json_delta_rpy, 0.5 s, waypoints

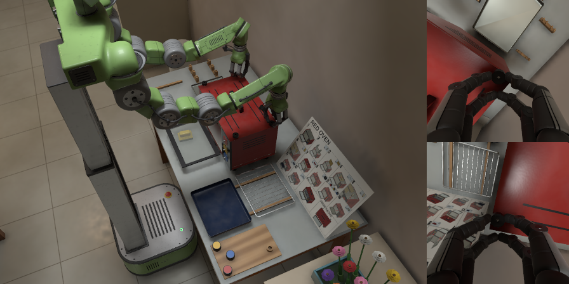R 633 -201 258, -1 0 -100, -25 97 0, 19, tips 19 -17 147, 18 18 147, -18 6 143, -18 -6 143. L 626 141 259, 0 0 -100, 83 56 0, 19, tips 19 18 147, 18 -17 147, -18 -7 142, -18 5 142. Base. Camera 29 -1133 1442, 21 60 -77, 93 -37 -5

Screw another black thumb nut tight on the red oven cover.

{"right": {"position": {"x": -3.4, "y": -18.3, "z": 0.1}, "rotation": {"roll": -0.2, "pitch": -0.5, "yaw": -66.5}, "grip": 0.04, "thumb": {"thumb_x": 0.0, "thumb_y": 6.8, "thumb_z": -2.9}, "index": {"index_x": 0.0, "index_y": -12.9, "index_z": -5.0}, "middle": {"middle_x": 0.0, "middle_y": 1.1, "middle_z": 0.0}, "ring": {"ring_x": 0.0, "ring_y": -0.7, "ring_z": -0.4}}, "left": {"position": {"x": -18.5, "y": 0.0, "z": 0.7}, "rotation": {"roll": -0.1, "pitch": -0.1, "yaw": -66.3}, "grip": 0.03, "thumb": {"thumb_x": 0.0, "thumb_y": -11.5, "thumb_z": -4.0}, "index": {"index_x": 0.5, "index_y": 13.4, "index_z": -4.8}, "middle": {"middle_x": 0.0, "middle_y": 2.2, "middle_z": -0.8}, "ring": {"ring_x": 0.0, "ring_y": -1.0, "ring_z": -0.7}}, "base": {"forward": 0.1, "left": 0.1, "turn_left": 0.0}}
